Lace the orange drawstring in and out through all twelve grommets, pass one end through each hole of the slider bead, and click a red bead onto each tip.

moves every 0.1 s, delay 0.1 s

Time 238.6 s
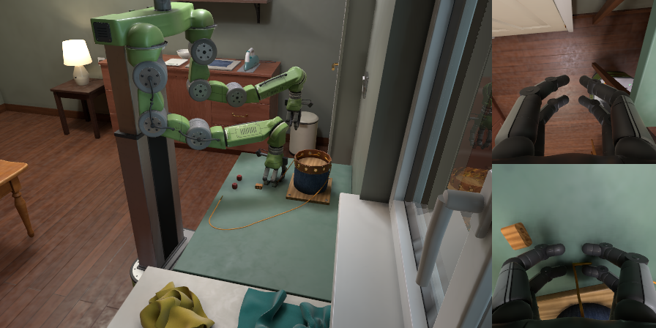C529 R533707584500600500549500587022t518481631i518519630m482519630r482481631e457643570 L563684684500600500465500406014t519515646i518485647m482484646r482516647e490636664

R496500502500505500500
R497499502500505500500
R497499503500505499500
R497500503500505499500
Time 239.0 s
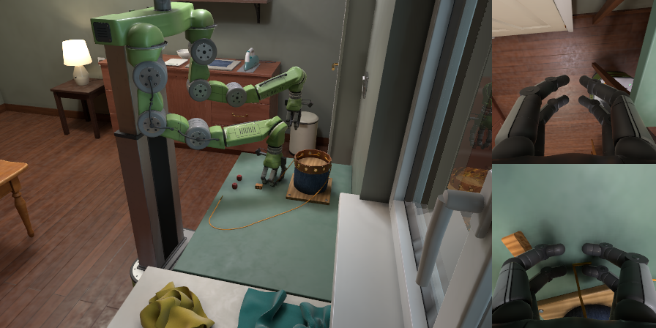C529 R532707585500600500555500583022t518481631i518519630m482519630r482481631e457643570 L563684684500600500465500406014t519515646i518485647m482484646r482516647e490636664

R497500502500505500500
R497500502500505500500
R497500502500505500500
R497500502500505500500
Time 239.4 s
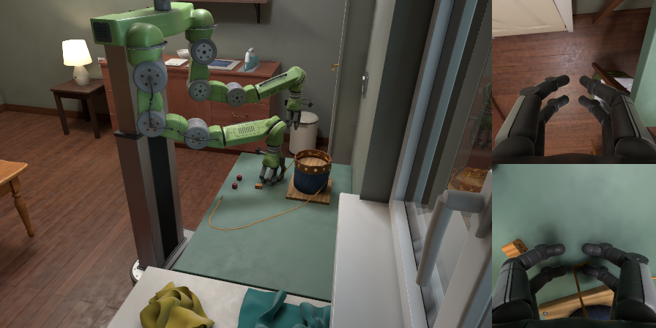C529 R532707586500600499562500578022t518481631i518519630m482519631r482481631e456643570 L563684684500600500465500406014t519515646i518485647m482484646r482516647e490636664

R497500502500505500500
R498499502501505500500
R498499501
hold
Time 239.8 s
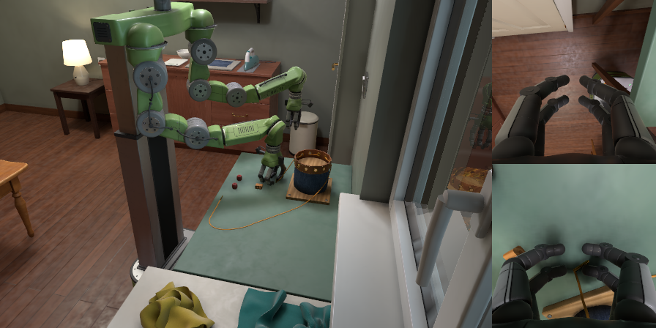C529 R531707587500600500567500574022t518481631i518519630m482519631r482481631e455642570 L563684684500600500465500406014t519515646i518485647m482484646r482516647e490636664

R499500500
hold
hold
hold
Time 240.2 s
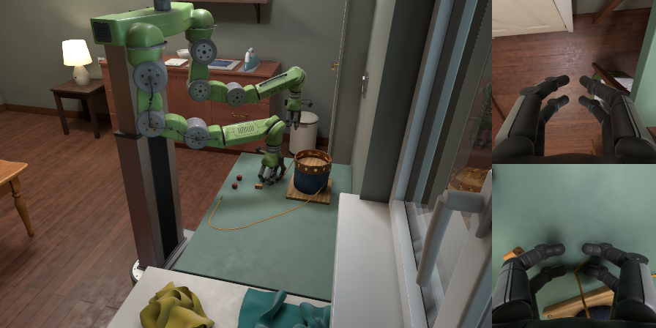C529 R531707588500600500567500574022t518481631i518519630m482519631r482481631e455642570 L563684684500600500465500406014t519515646i518485647m482484646r482516647e490636664

hold
hold
hold
R499499500500503499500t500501500i500499500m500499500r500501500
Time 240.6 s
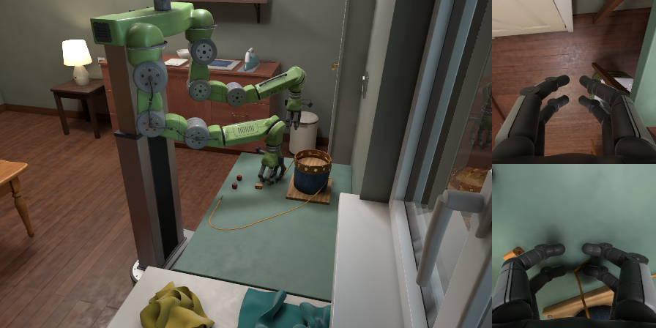C529 R531707588500600500567500574022t518481631i518519630m482519631r482481631e455642570 L563684684500600500465500406014t519515646i518485647m482484646r482516647e490636664

R499499501500507499500t500505498i500493497m500492497r500508497
R500499502500508500500t500510495i500486493m500486493r500514493
R500499501500508500500t500512494i500483491m500483491r500517491
R500499501500508500500t500498502i500504503m500504503r500496503
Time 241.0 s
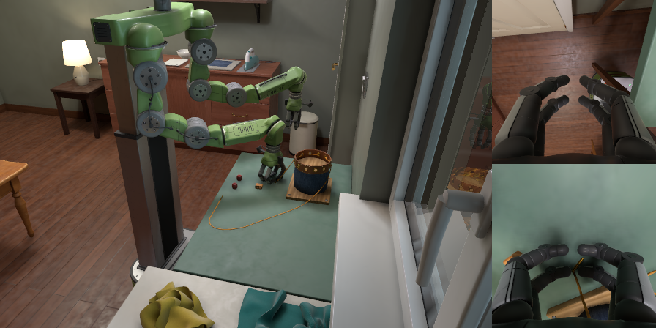C529 R531707588500600500573500569011t518486629i518513628m482513628r482488628e455642570 L563684684500600500465500406014t519515646i518485647m482484646r482516647e490636664

R500499501500508500500
R500498502500508500500t500493504
R499499501500506500500m500506503
R499500500m500504502
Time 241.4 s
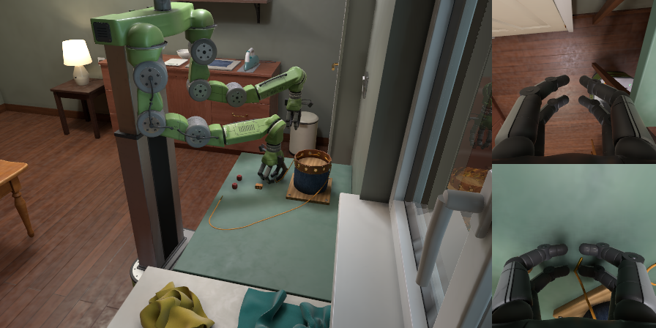C529 R531707589500600500581500559015t518484631i518515630m482515630r482485631e456641571 L563684684500600500465500406014t519515646i518485647m482484646r482516647e490636664

Rm500501500r500499500
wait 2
R499499500500501500500
hold
R499499500500501500500
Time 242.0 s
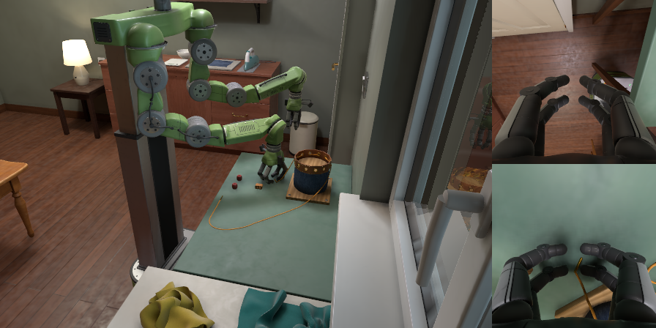C529 R532707589500600500582500558017t518484631i518516631m482517631r482483631e456641571 L563684684500600500465500406014t519515646i518485647m482484646r482516647e490636664

R499499500500503500500
R500499500500506499500
R500499501500507499500
R500499501500508500500
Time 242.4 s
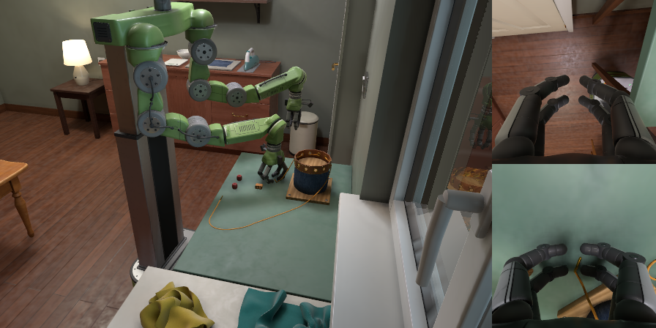C529 R532706589501600500585500553017t518484631i518516631m482517631r482483631e457641571 L563684684500600500465500406014t519515646i518485647m482484646r482516647e490636664

R500499502500508500500
R500499502500508500500
R500499502500508500500
R501499501500508500500
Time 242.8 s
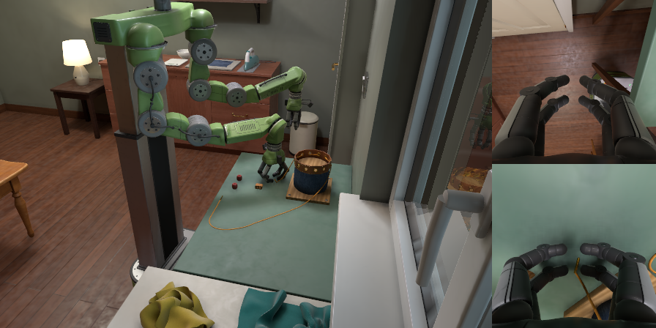C529 R532706590500600499590500543017t518484631i518516631m482517631r482483631e457640572 L563684684500600500465500406014t519515646i518485647m482484646r482516647e490636664

R501499501501508500500
R501499502501508499500
R501499502500507499500
R500500501500507500500
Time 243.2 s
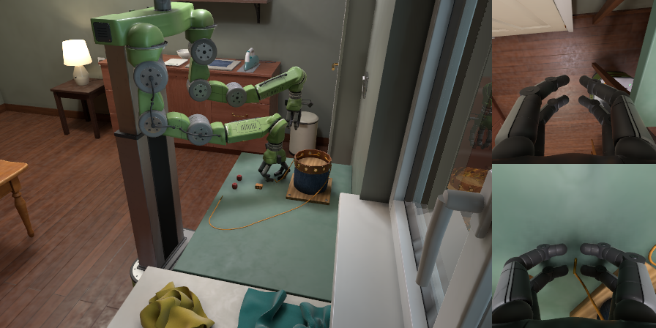C529 R533706591501600500595499532017t518484631i518516631m482517631r482483631e458640572 L563684684500600500465500406014t519515646i518485647m482484646r482516647e490636664

R501500501500508500500
R501500502500508500500
R501499502500508500500
R501499502500508500500
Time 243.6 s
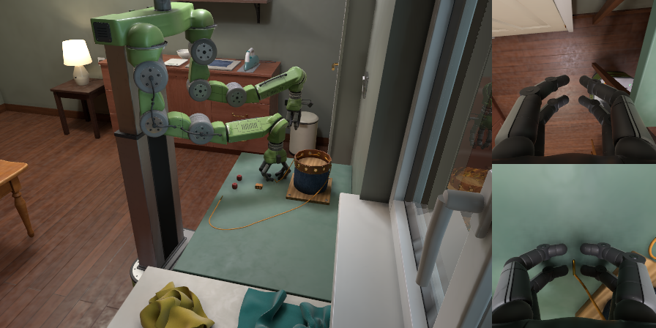C529 R534706592500600500597500523017t518484631i518516631m482517631r482483631e459639572 L563684684500600500465500406014t519515646i518485647m482484646r482516647e490636664

R501499502500508500500
R500499502500507500500
R500501501500505499500
R499503500500503499500
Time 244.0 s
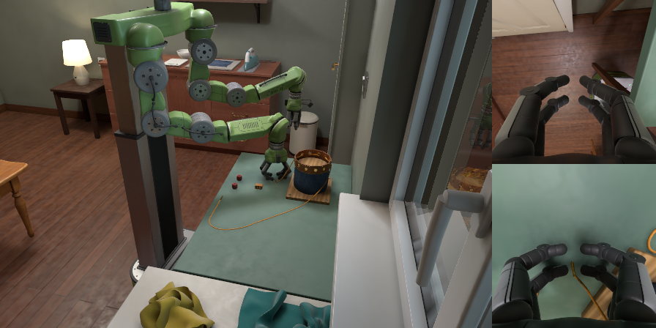C529 R535706593500600500599500511017t518484631i518516631m482517631r482483631e460638573 L563684684500600500465500406014t519515646i518485647m482484646r482516647e490636664

R499504499
hold
hold
hold
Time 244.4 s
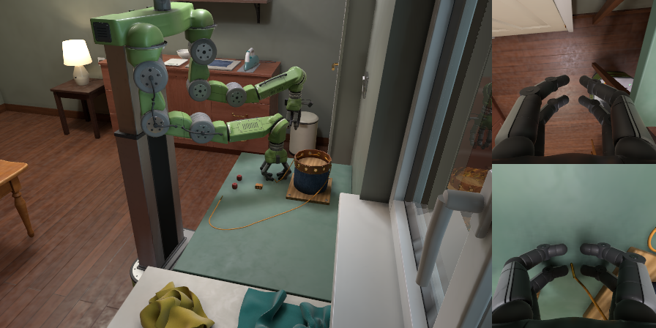C529 R535707593501600499600499509016t518484630i518516630m482517630r482484630e460638573 L563684684500600500465500406014t519515646i518485647m482484646r482516647e490636664

Rt500504500i500496500m500496500r500504500
Rt500505500i500495500m500495500r500505500
hold
Rt500503500i500495500m500495500r500505500
Ri500496500m500495500r500504500
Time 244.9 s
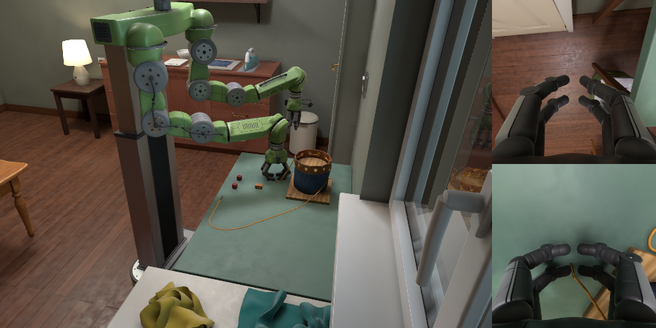C529 R535707593501600499600499509008t518488630i518512630m482513630r482487630e460638573 L563684684500600500465500406014t519515646i518485647m482484646r482516647e490636664

Rt500503501i500496501r500504501
Rt500503501i500496501m500495501r500504501
Rt500503501i500496501m500496501r500504501
Rt500504500i500496500m500501500r500499500
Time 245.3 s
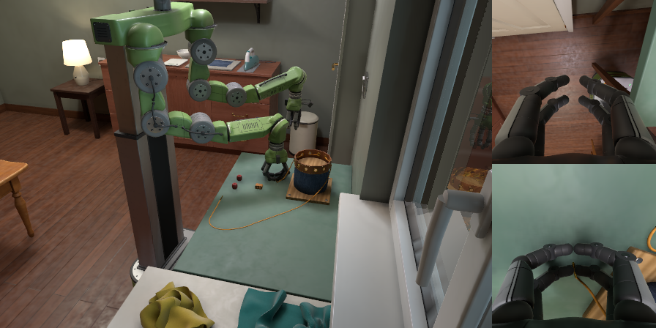C529 R535707593501600499600499509000t518492631i518507631m482508631r482492631e460638573 L563684684500600500465500406014t519515646i518485647m482484646r482516647e490636664

Rt500500499i500498498m500498498r500502498
Rt500502498i500496497m500495497r500506497
Ri500495497m500494497r500506497
hold
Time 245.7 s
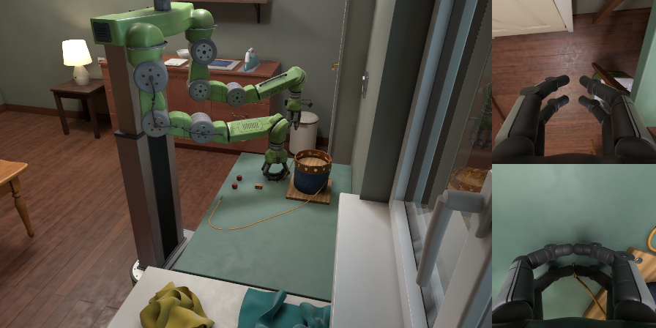C529 R535707593501600499600499509000t518493630i518506630m482508630r482492630e460638573 L563684684500600500465500406014t519515646i518485647m482484646r482516647e490636664

hold
hold
hold
R498497500t500504498i500494496m500491496r500508496
R498494500t500505497i500492495m500489494r500510494
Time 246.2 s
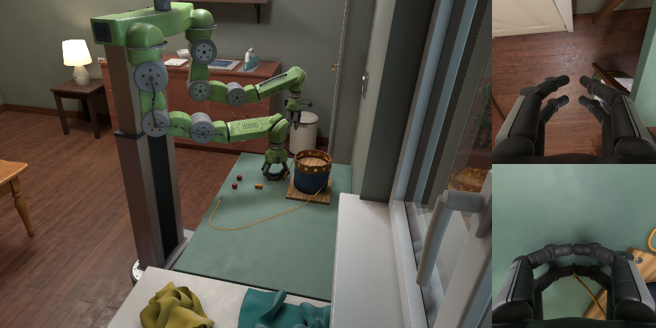C529 R535707593501600499600499509000t518493630i518505630m482508630r482492630e460638573 L563684684500600500465500406014t519515646i518485647m482484646r482516647e490636664

R498491500t500505496i500491494m500489493r500511493
R498491499t500506496m500488493r500512493
R499492499i500490493m500488492r500513492
Rt500506496i500489493m500487491
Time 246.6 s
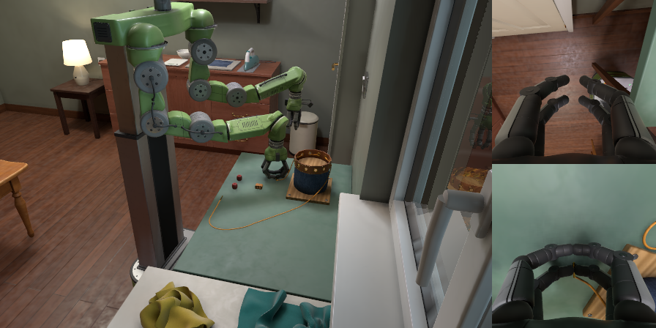C529 R535704593501600499600499509000t518494629i518505629m482507631r482492630e460637573 L563684684500600500465500406014t519515646i518485647m482484646r482516647e490636664

Rt500507496m500486491r500514491
R499499500t500507495i500488492m500485490r500515490
Rt500506496i500490494m500487492r500513492
Rt500501499i500497498m500493496r500507496
Rt500498500i500501500m500497498r500503498
hold
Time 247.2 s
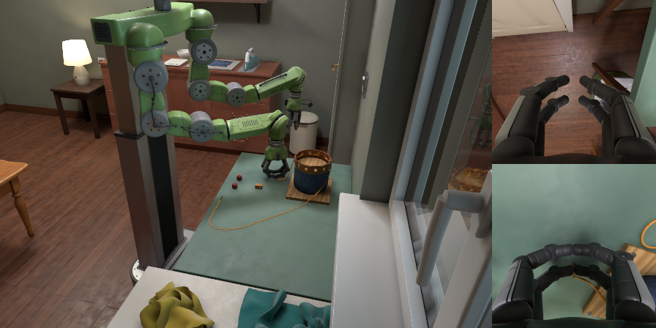C529 R535703593501600499600499510000t518493629i518505629m482507631r482492631e460637573 L563684684500600500465500406014t519515646i518485647m482484646r482516647e490636664

hold
Rt500503498i500495497m500492496r500508496
R500499500t500510493i500485489m500482487r500518487
Rt500512492i500483487m500480485r500521485
Rt500507496i500489493m500484490r500516490
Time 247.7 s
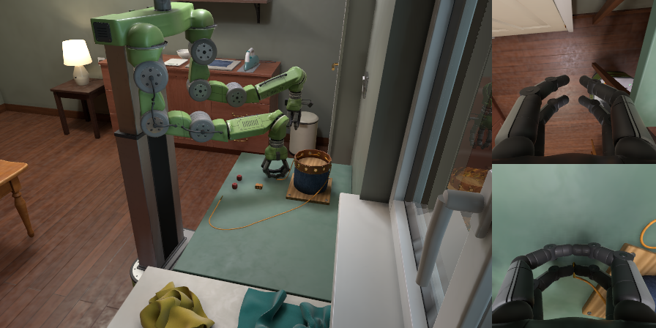C529 R535703593501600499600499509000t518493628i518504628m482507631r482492630e460637573 L563684684500600500465500406014t519515646i518485647m482484646r482516647e490636664

Rt500502499i500496497m500490494r500510494
Rt500497501i500502501m500496498r500504498
Rt500497501i500503501m500497498r500503498
hold
Rt500504498i500494496m500490494r500510494
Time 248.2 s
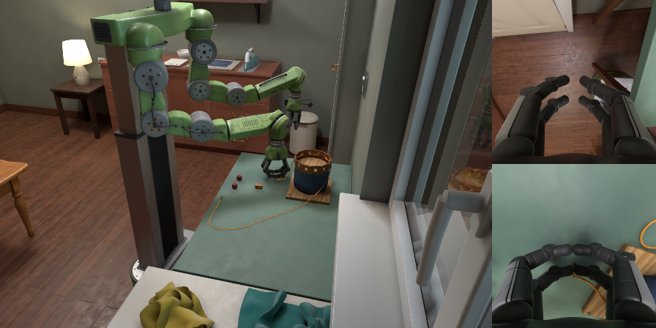C529 R535703593501600499600499510000t518491629i518506629m482507631r482492631e460637573 L563684684500600500465500406014t519515646i518485647m482484646r482516647e490636664

Rt500512493i500483488m500480486r500520486
Rt500515489i500479483m500475479r500525480
Rt500511492i500483487m500477483r500523483
Rt500506496i500488492m500482488r500518488
R498494499t500502498i500494496m500488492r500512492
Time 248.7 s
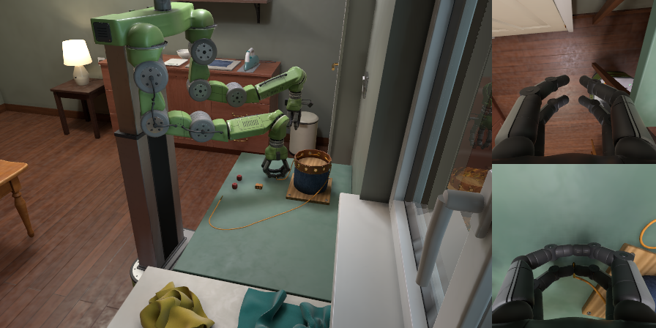C529 R535703593501600499600499510000t518494627i518504627m482507630r482492630e460637573 L563684684500600500465500406014t519515646i518485647m482484646r482516647e490636664

R498485500t500498501i500501500m500494497r500506497
R496480502500496500500t500496502i500504502m500497499r500503499
R493480505499490500500m500497498r500503498
R490482507498485500500t500499500i500501500m500496497r500505497
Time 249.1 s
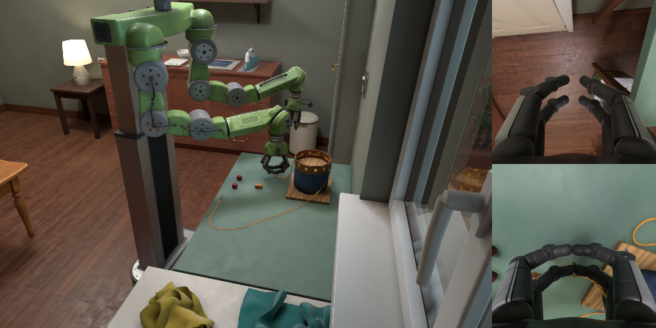C529 R534698593501600499599499513000t518490629i518506628m482507631r482492631e459635573 L563684684500600500465500406014t519515646i518485647m482484646r482516647e490636664

R488483509498482499500t500508494i500489492m500485489r500515489
R487485510498481499500t500515489i500479483m500476481r500524481
R486485510498481499500t500515489i500478482m500473477r500527477
R487485509498481499500t500510494i500485489m500478483r500523483
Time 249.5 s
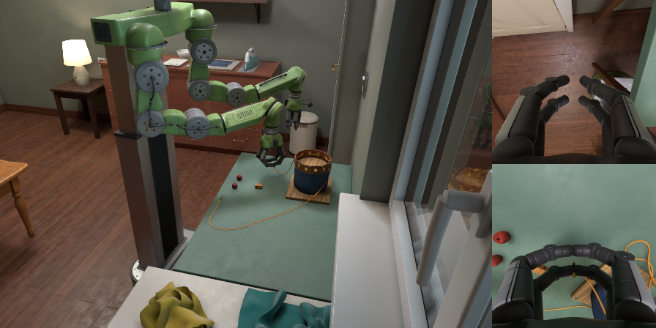C529 R530691597503600497593498538000t518493626i518504626m482507631r482492630e455634574 L563684684500600500465500406014t519515646i518485647m482484646r482516647e490636664

R487485510498480499500t500505497i500490494m500483488r500518488
R487485510498480500500t500501500i500495498m500488493r500512493 L499499500
R486485510498481500500t500497502i500502501m500494497r500506497 L499499502
R485485510498481499500t500495502i500504502m500497498r500504498 L498499504
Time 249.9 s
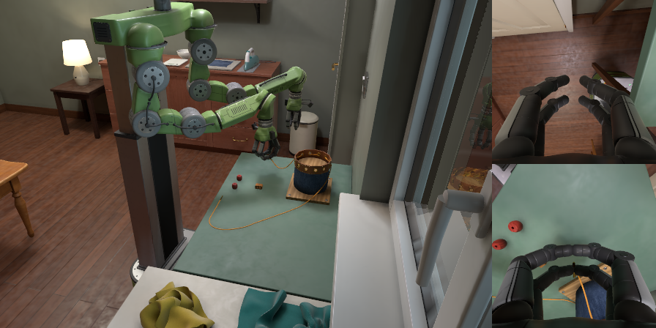C529 R525685601505600495578499562000t518492628i518504627m482507631r482492631e451634575 L563684684500600500465500406014t519515646i518485647m482484646r482516647e490636664

R484486511498481499500i500504502 L498499505
R481491514498486500500t500503498i500495497m500490493r500510493 L498499505
R478497516499493500500t500512492i500484488m500480485r500520485 L499499504
R477500516500497500500t500518488i500476481m500473477r500527477 L499499504
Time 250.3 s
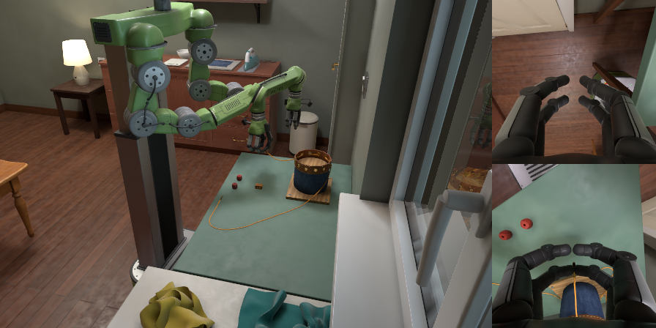C529 R518681607508599494562500578000t518491628i518505627m482507631r482492631e447633575 L563684686500600500465500406014t519515646i518485647m482484646r482516647e490636665

R479502514t500513492i500482487m500475480r500525480 L499498505
R481502513t500508496i500487492m500480486r500520486 L499498506
R483503512t500503498i500493495m500485490r500515490 L498499507
R484502511t500499500i500499499m500491495r500509495 L498499508
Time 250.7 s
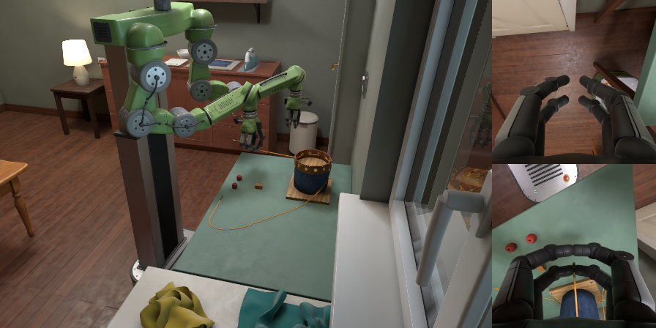C529 R510681613508599494561500579000t518493627i518504627m482507631r482492631e442633575 L563684688500600500465500406014t519515646i518485647m482484646r482516647e491636666

R485502510t500495502i500504502m500497498r500504498 L498499509
R485502510i500505502 L498499510
R484502510t500498501i500502501m500495497r500505497 L498499510
R484501511t500508496i500489493m500484490r500515490 L499499511
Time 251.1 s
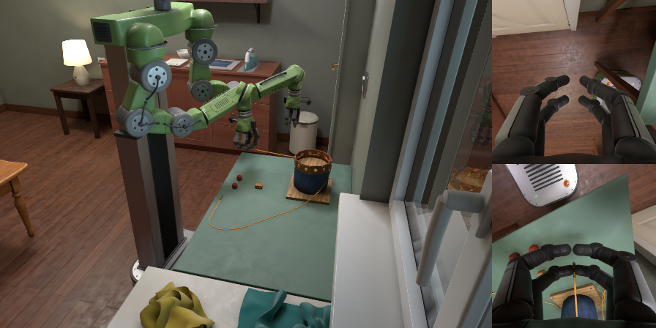C529 R505683617508599494561500579003t518489629i518507629m482508631r482492631e439633575 L562684692500600500465500406014t519515646i518485647m482484646r482516647e491636667

R484501511t500516490i500479484m500476481r500524481 L499499510
R485502510t500516488i500478482m500473477r500527477 L498499510
R485502510t500512492i500482486m500475480r500525480 L498499510
R489503509500502500500t500507495i500487491m500480485r500520485 L498499510
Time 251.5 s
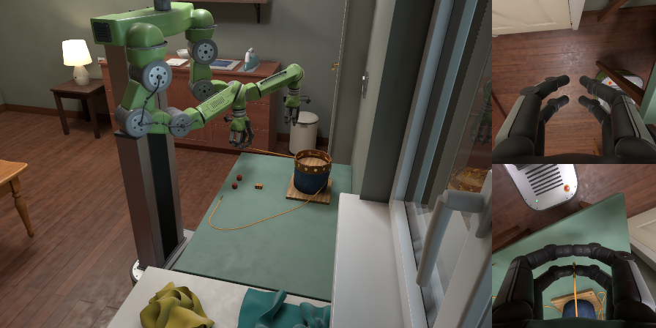C529 R499683621508599494561500579000t518494627i518504627m482507631r482492631e436633575 L562684697500600500465500406014t519515646i518485647m482484646r482516647e492636669

R496504508501505500500t500503498i500493495m500485490r500515490 L498498510
R512507505502512500500t500499500i500499499m500491494r500509494 L498498510
R529510501503520501500t500495502i500505502m500497498r500503498 L499499510
R545513499503527501500 L499500509
